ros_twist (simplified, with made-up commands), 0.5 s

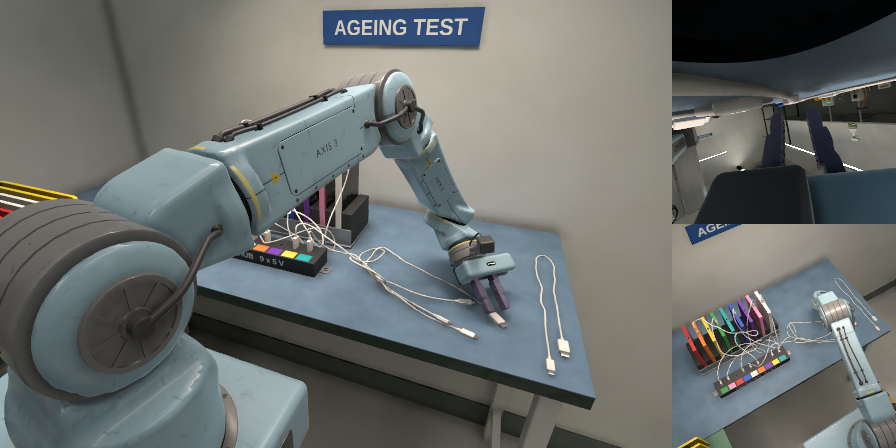R 534 -296 828, -63 -53 -57, 65 -76 0, 23. Camera -77 -248 1271, 82 34 -45, 38 -92 0

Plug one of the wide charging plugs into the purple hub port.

twist: {linear: {x: -0.004, y: -0.007, z: -0.026}, angular: {x: 0.00, y: 0.00, z: -0.02}}
gripper: {position: 0.000}
